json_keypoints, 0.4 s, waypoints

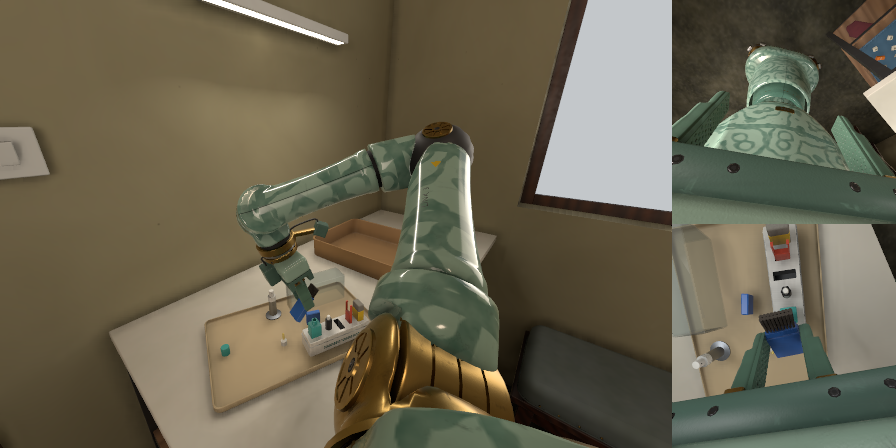R 297 -530 135, -24 -22 -95, -68 73 0, 33. L 324 35 235, -12 -1 -99, 0 -100 1, 110. Base. Head -81 21. Camera 157 -92 470, 15 -92 -36, -99 -16 0
{"right": {"points": [325.4, -503.9, 249.1, 315.0, -549.1, 135.3, 279.0, -510.4, 135.5]}, "left": {"points": [339.2, 36.1, 354.3, 324.6, -29.7, 235.6, 324.4, 100.3, 234.9]}, "base": [0.0, 0.0, 0.000], "head": [-1.407, 0.363]}

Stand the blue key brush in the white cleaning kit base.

{"right": {"points": [324.1, -503.5, 202.5, 264.1, -579.2, 128.0, 236.4, -544.5, 128.2]}, "left": {"points": [339.5, 36.1, 354.4, 324.8, -29.8, 235.7, 324.6, 100.2, 234.8]}}
